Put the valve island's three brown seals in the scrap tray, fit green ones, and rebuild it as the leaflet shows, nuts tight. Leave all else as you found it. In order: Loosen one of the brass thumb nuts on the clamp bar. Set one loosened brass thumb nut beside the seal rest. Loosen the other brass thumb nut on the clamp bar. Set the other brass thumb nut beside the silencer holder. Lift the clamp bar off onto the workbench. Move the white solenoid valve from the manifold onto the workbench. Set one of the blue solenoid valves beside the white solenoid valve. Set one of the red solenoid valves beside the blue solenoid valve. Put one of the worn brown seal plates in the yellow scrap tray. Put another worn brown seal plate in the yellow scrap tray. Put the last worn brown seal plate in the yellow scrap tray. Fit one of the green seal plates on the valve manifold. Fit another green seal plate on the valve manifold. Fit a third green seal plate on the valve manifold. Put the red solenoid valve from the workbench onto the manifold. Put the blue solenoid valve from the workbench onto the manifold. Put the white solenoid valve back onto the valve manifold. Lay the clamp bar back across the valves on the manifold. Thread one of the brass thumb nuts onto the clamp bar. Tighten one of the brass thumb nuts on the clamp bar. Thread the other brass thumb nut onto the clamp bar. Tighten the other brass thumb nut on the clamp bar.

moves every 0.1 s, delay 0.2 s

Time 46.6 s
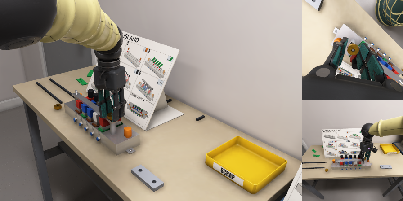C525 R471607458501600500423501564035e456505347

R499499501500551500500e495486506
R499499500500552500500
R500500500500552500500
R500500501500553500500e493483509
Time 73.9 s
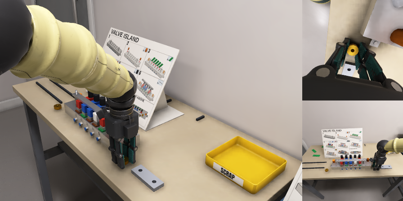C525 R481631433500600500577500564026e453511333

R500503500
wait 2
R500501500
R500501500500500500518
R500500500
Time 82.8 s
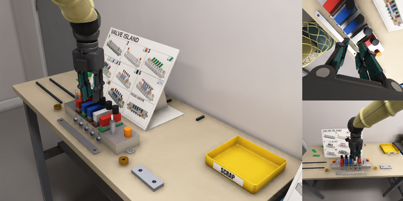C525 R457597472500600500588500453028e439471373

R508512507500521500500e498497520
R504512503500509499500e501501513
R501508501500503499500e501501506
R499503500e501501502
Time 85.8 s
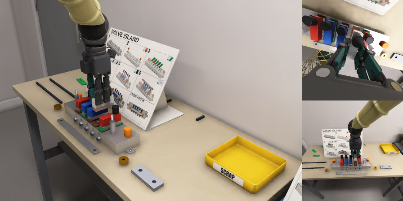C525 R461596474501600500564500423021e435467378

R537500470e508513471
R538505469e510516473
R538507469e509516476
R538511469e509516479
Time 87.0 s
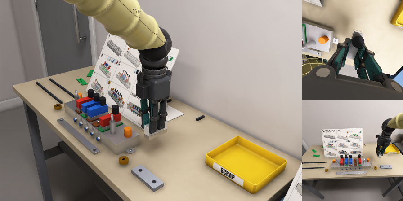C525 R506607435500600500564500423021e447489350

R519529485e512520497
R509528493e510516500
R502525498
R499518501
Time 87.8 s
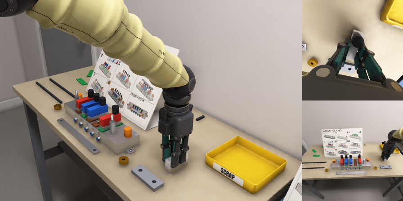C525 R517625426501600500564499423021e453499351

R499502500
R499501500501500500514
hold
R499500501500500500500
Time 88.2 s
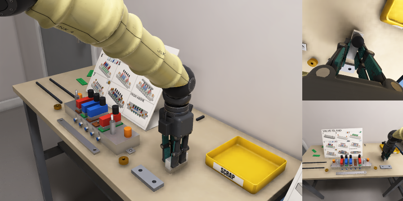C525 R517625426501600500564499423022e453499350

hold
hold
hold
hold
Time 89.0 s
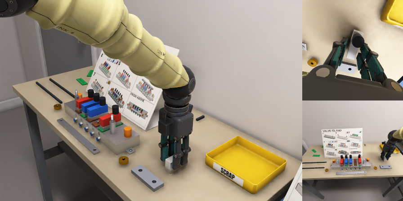C525 R517624426500600500564500423036e452497350

R487467512e489485497
R475469522e488479505
R465476531e489477513
R459483536e491479518
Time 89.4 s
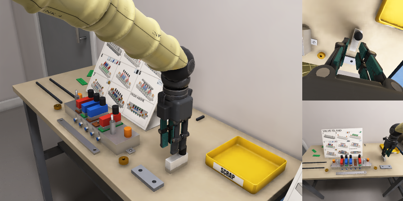C525 R514611429501600501564500423029e447490349

R458487537e492480522
R458489537e492481523
R457489537e492482524
R457489537e492483525
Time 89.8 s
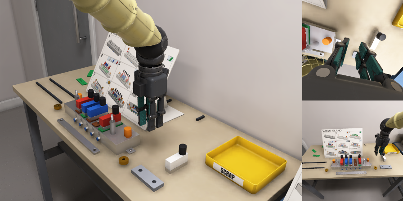C525 R497603445501600500564499423029e443481358

R457491537e492484528
R457493538e492485530
R457493537e492486531
R457493537e491487531
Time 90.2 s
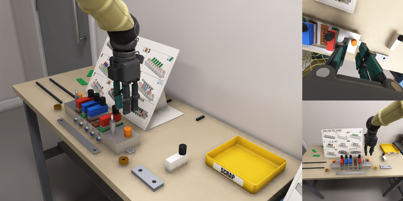C525 R478599461501600500563499423029e439473371

R459493536e490488531
R463496533e491491530
R474505524e496496525
R484514514e502502520
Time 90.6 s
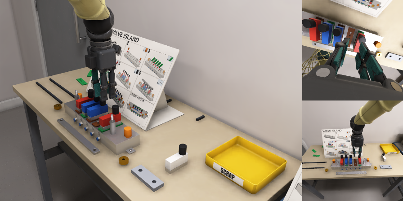C525 R460596477501600500564499423029e435467385

R493514506500500501500e504504512
R498508502e504504505
R500502500
hold
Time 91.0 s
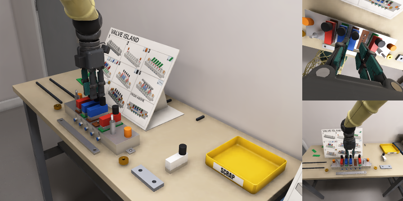C525 R454601483500600500564499423029e435468391

R500500500
hold
hold
hold
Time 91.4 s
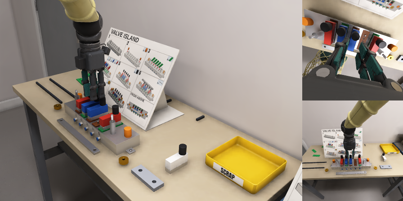C525 R454601483500600500564500423029e436468391

R498505499
R497511499
R498521499
R499528500
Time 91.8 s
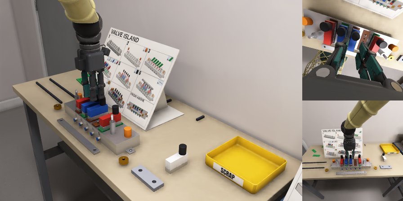C525 R454604482500600500564500423029e436468392

R500525501e508510513
R500517501e506508508
R500508500
hold
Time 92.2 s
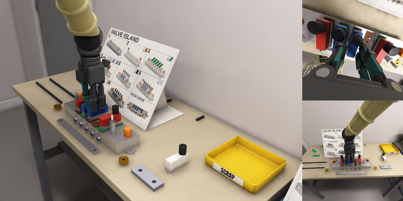C525 R454614482500600500564500423029e439472397

hold
R499500500500500500472
hold
hold
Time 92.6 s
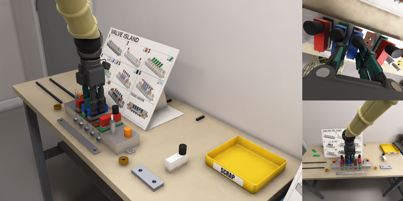C525 R453615482500600500564500423028e439472398

R500499500
hold
hold
R500487500
R500472500
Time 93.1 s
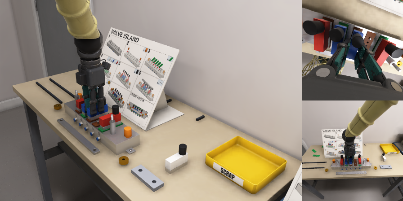C525 R453615482500600500564500423021e439472398

R499458500e489486478
R501454498e489487474
R514462489e493493469
R528476478e500501465
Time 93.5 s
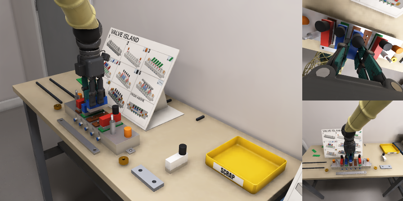C525 R453601482501600500564500423021e435466389

R538490470500500500500e507509464
R543499466e510512466
R543504465e510514469
R542505465e509514472
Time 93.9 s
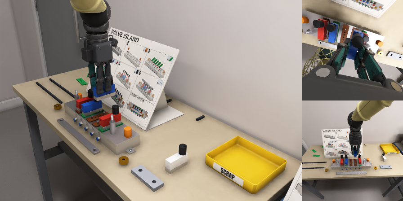C525 R466593472500600500564500423021e437470373

R542510466e510516475
R542516466e512519478
R541523467e513521482
R539527469e514522485
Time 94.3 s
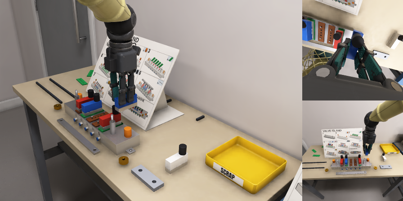C525 R484596456500600500564500423021e441477361

R537529470e514522487
R536529471e513522489
R530532476e513521494
R522534483e514521499
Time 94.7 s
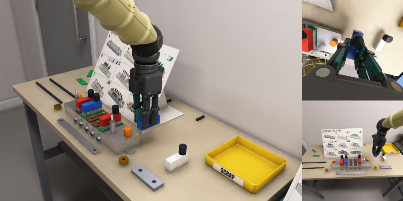C525 R501608442500600500564500423021e448487355

R511532492
R502526498
R499517501
R499510501
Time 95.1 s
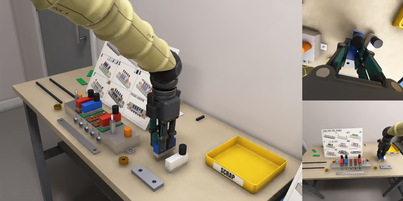C525 R509622435500600500564500423021e453495356

R499505501
hold
hold
hold
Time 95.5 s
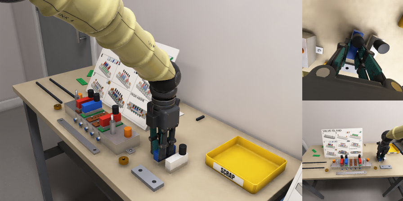C525 R509626435500600500564499423021e453495357

R499501501500500500515
hold
hold
hold
hold
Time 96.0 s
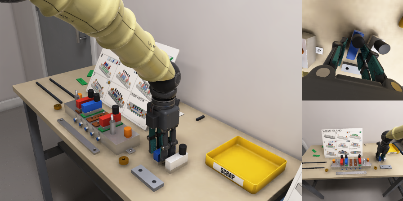C525 R509626436500600500564499423037e454496357

R500499500
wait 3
R499492500
R499483500
R499474501e492492490
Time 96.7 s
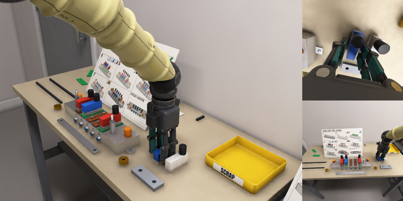C525 R509625435500600500564499423037e453495357

R498468502500500500492
R489466510
R477466521
R467472530e488479512
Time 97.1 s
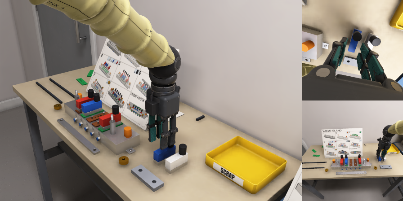C525 R507612437500600500564500423028e449489354

R462480534e491481517
R461486535e491481521
R461488535e491482524
R459490536e492484526
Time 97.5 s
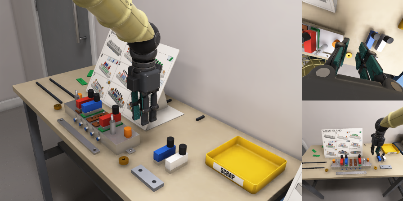C525 R492602451501600500564499423029e444480361

R458492537e492485528
R459495537e493486530
R460496536e492488531
R460495537e491488531
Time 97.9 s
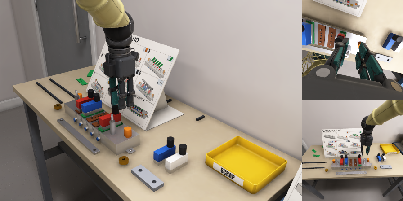C525 R475599467501600499564499423029e440473374

R459495536e490489532
R459494536e490489533
R459495537e489491533
R461496535e489492533
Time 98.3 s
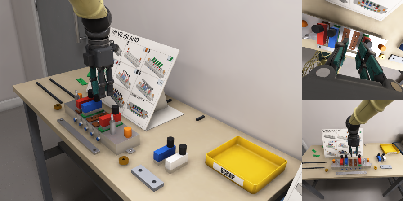C525 R457597483501600499564499423029e435467389

R465499531e490494531
R475507522e495499526
R486515513
R495514506
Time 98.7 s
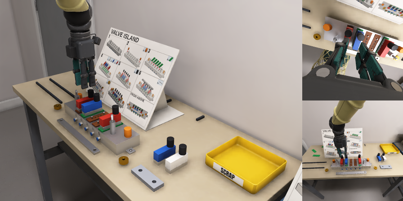C525 R443597496501600499564499423029e431465403

R499508502
hold
hold
R500500500
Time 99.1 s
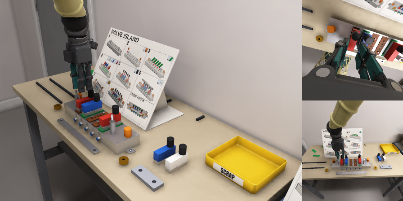C525 R441601498500600500564500423029e432466406

hold
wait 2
R499505499
R498511499
R498521500
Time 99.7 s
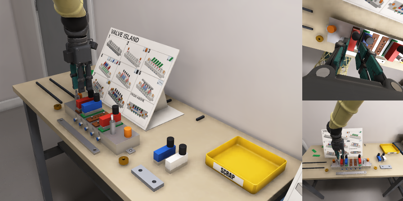C525 R441602498501600500564500423029e432466407

R499527501e507511515
R500525500
R500517500
R499508499
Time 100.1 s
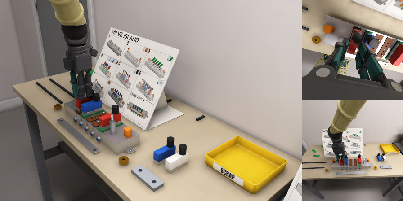C525 R441611498500600500564500423029e434470412

R499502500
hold
R500500500500500500472
hold
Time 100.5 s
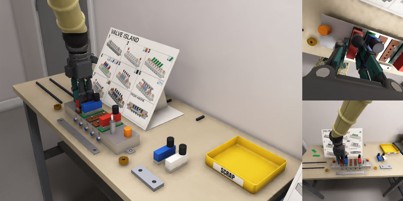C525 R441614498501600500564500423029e434470414

hold
hold
hold
hold
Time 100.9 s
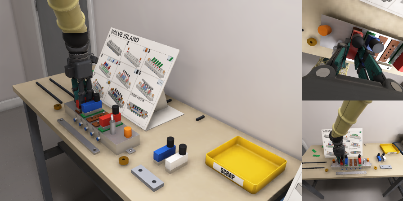C525 R441614498501600500564500423021e434470414

R500487500
R500472500
R499459500e492487476
R501453498e493487472
R514461489e497491467
